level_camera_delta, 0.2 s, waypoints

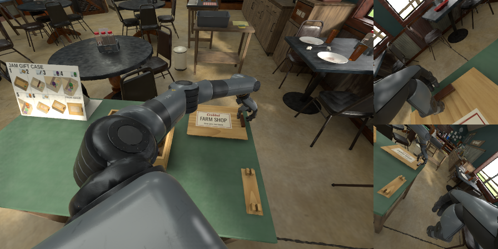R 446 416 -7, 0 100 -1, 29 1 96, 36, tips 17 21 123, 26 73 125, 6 73 125, -13 40 66. L 316 587 581, -15 99 2, -98 -15 11, 35, tips 17 -21 124, 26 -73 124, 6 -73 125, -13 -40 67. Base. Head 52 48. Camera 640, 0 74 67, 100 0 0

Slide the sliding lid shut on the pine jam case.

R500500500500500500499t500500500i500500500m500500500r500500500 L500515500500500500501t500500500i500500500m500500500r500500500 B500500500
